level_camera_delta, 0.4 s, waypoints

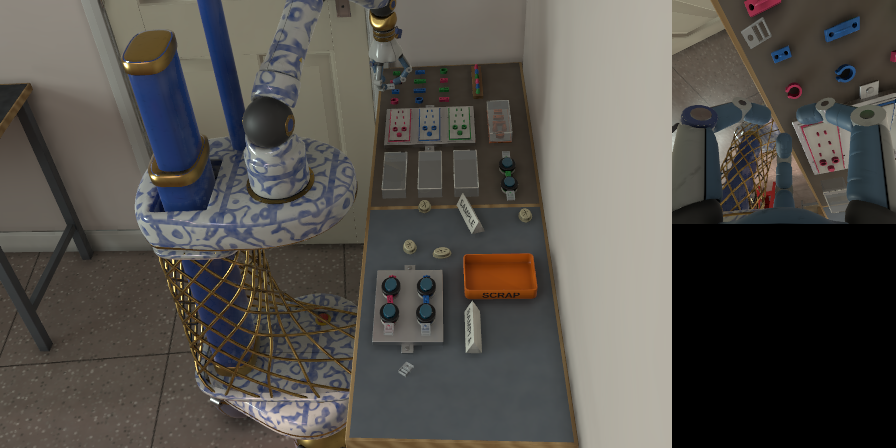R 16 1213 1919, 0 100 -2, 56 -1 -83, 30, tips 0 -23 132, 20 11 133, -19 11 133. Base. Camera 2035, -7 67 74, 99 11 0

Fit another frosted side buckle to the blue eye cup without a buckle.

R504518569501505499499t500500500i500500500m500500500 B500500500
